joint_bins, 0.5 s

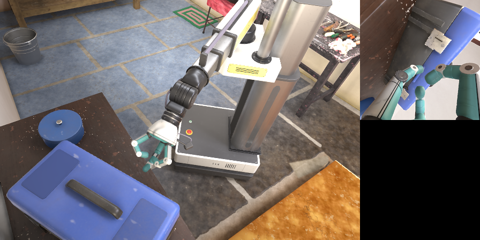R joints -69 99 92 -3 -32 4, 351 784 142, 32 78 -53, 20 49 85, 9, tips 0 0 146, 16 9 109, -16 9 108. Torso joints 642. Camera 264 1164 823, 1 -65 -76, -99 -11 9

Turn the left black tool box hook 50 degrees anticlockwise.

116 133 133 111 128 148 18 128 128 128 128 128 128 128 128 128 128
